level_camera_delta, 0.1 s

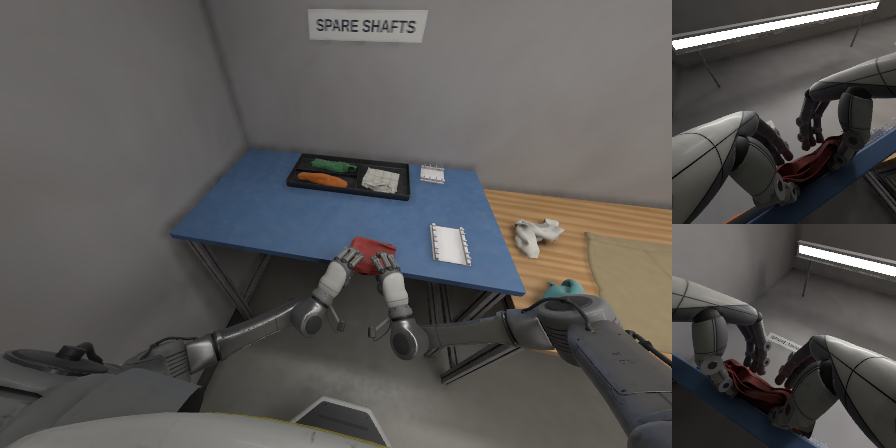R 127 601 405, -19 35 92, -7 -94 34, 32, tips 13 19 135, 25 66 135, 6 70 135, -11 67 131. L 69 602 417, 55 35 76, -20 94 -28, 31, tips 13 -19 135, 25 -67 136, 7 -66 136, -12 -68 131. Base. Head 12 46. Camera 636, 0 72 69, 100 0 0

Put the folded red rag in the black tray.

R500500501500500500487t502510499i500495500m500496500r500495500 L501499501501500500486t502490500i500506500m500505500r500504500 B500500500
